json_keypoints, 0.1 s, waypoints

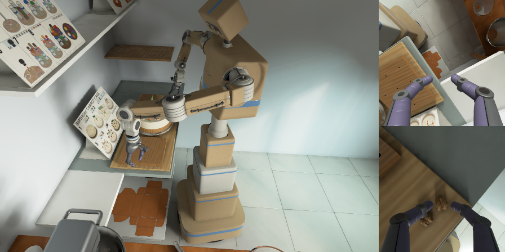R 208 -577 878, 16 -32 -93, -90 -44 0, 33, tips 0 -25 146, 0 25 146. L 499 257 1021, 1 0 -100, 66 75 0, 34, tips 0 26 146, 0 -26 147. Base. Camera 404 1095 1893, -15 -77 -62, -98 17 3
{"right": {"points": [188.6, -538.0, 989.7, 231.9, -564.8, 877.8, 183.9, -588.3, 877.6], "thumb": [0.0, -25.4, 146.1], "index": [0.0, 24.7, 146.3]}, "left": {"points": [498.6, 256.6, 1140.8, 517.5, 277.0, 1021.0, 481.5, 236.2, 1020.7], "thumb": [0.0, 25.5, 146.4], "index": [0.0, -25.5, 147.0]}, "base": [0.0, 0.0, 0.000]}

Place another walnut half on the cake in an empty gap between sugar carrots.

{"right": {"points": [188.0, -538.3, 979.0, 232.4, -564.7, 867.1, 182.6, -589.0, 866.9], "thumb": [0.0, -26.3, 146.5], "index": [0.0, 25.4, 146.6]}, "left": {"points": [500.1, 256.8, 1140.8, 518.0, 277.2, 1020.8, 482.0, 236.5, 1020.8], "thumb": [0.0, 26.3, 146.4], "index": [0.0, -26.5, 147.0]}}
